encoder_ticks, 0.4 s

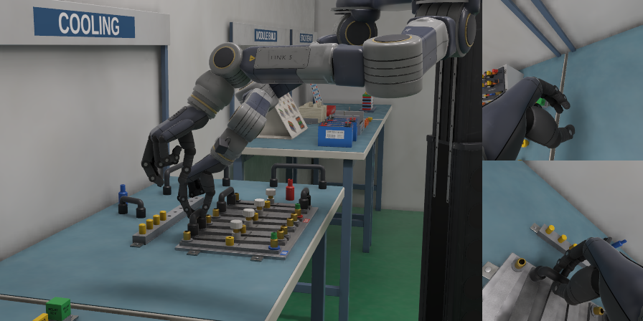R joints 14 56 -91 78 20 -88 100, 531 -51 66, 0 0 -100, 87 -50 0, 12, tips 16 33 124, 24 59 126, 6 60 126, -9 40 58, -21 40 53. L joints 40 78 -90 81 51 -61 48, 623 187 197, 0 0 -100, -100 1 0, 26, tips 15 -26 124, 24 -67 126, 7 -68 126, -9 -40 65, -22 -38 59. Torso joints 671. Base. Camera 788 1361 440, -24 -95 -18, -97 25 0
2204,2689,1007,2933,2276,1049,3188,12,16,33,124,24,59,126,6,60,126,-9,40,58,-21,40,53,2505,2939,1026,2974,2632,1349,2597,26,15,-26,124,24,-67,126,7,-68,126,-9,-40,65,-22,-38,59,671,0,0,2048

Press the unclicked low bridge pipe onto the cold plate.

2209,2696,1010,2944,2281,1044,3177,20,15,28,125,24,64,127,7,64,126,-9,40,60,-21,40,54,2504,2939,1026,2972,2632,1350,2596,26,15,-27,124,24,-67,126,7,-68,125,-9,-40,65,-21,-38,59,671,0,0,2048
